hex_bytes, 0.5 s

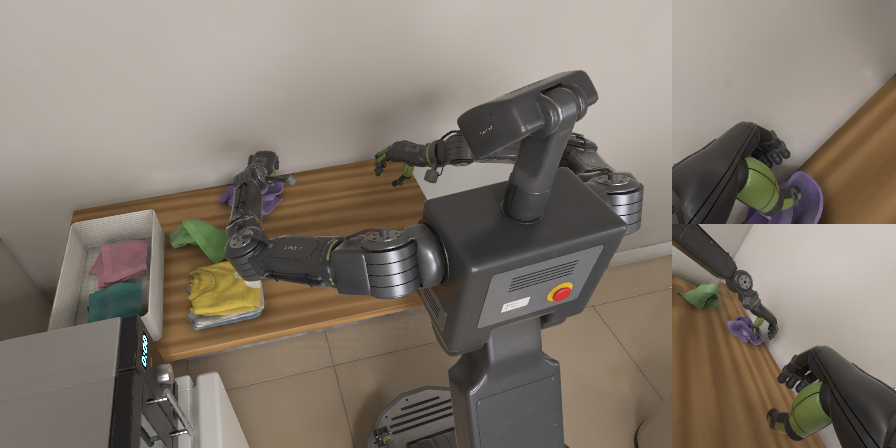R 108 818 993, -34 92 21, -79 -40 47, 36, tips 15 22 124, 21 72 125, 4 73 125, -13 73 122, -28 75 109. L -217 913 1131, 4 89 46, -6 47 -88, 38, tips 15 -20 125, 21 -73 125, 4 -73 126, -12 -73 122, -28 -75 109. Base. Camera 1863, -2 71 71, 100 3 0

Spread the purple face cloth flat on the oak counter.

800800800800800800A098008008008008008008008008008008008008008008007F47FF7FB8008008009AC800800800800800800800800800800800800800800800800800800
